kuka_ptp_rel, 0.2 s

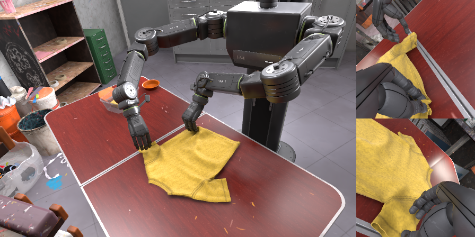R joints 86 49 -105 76 121 -44 -51, 590 -227 40, 1 1 -100, 46 89 1, 26, tips 12 20 104, 18 58 105, 3 59 105, -11 59 102, -23 61 91. L joints 83 -4 -109 100 42 -80 104, 409 -147 18, 0 0 -100, -98 21 0, 0, tips 14 -33 105, 18 -45 106, 2 -41 106, -11 -38 102, -23 -40 92. Torso joints 572. Base. Camera 987 290 619, -60 -52 -60, -59 80 -10

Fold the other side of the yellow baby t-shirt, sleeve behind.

R: PTP_REL {A1 -1.41, A2 -0.25, A3 0.32, A4 -0.48, A5 -0.12, A6 0.77, A7 -0.71}
R: GRIP(26.4)
L: GRIP(0.1)
